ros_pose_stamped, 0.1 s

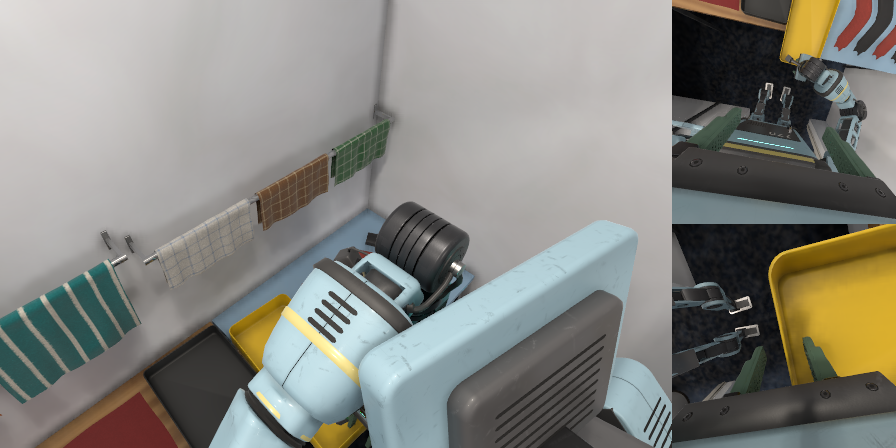R 368 -75 41, -1 20 -98, 100 -1 -1, 50. L 298 -21 586, 0 0 -100, 0 -100 0, 110. Base. Camera 156 241 1099, 51 -50 -70, -69 -73 2
right_pose: {position: {x: 0.3681, y: -0.0753, z: 0.0406}, orientation: {x: -0.707, y: -0.700, z: -0.067, w: 0.073}}
right_gripper: {position: 0.0501}
left_pose: {position: {x: 0.2984, y: -0.0213, z: 0.5860}, orientation: {x: 1.000, y: 0.000, z: 0.000, w: 0.000}}
left_gripper: {position: 0.1100}
base: {forward: 0.0000, left: 0.0000, turn_left: 0.000}

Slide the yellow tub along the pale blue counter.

right_pose: {position: {x: 0.3681, y: -0.0751, z: 0.0337}, orientation: {x: -0.707, y: -0.700, z: -0.068, w: 0.073}}
left_pose: {position: {x: 0.2984, y: -0.0213, z: 0.5859}, orientation: {x: 1.000, y: 0.000, z: 0.000, w: 0.000}}
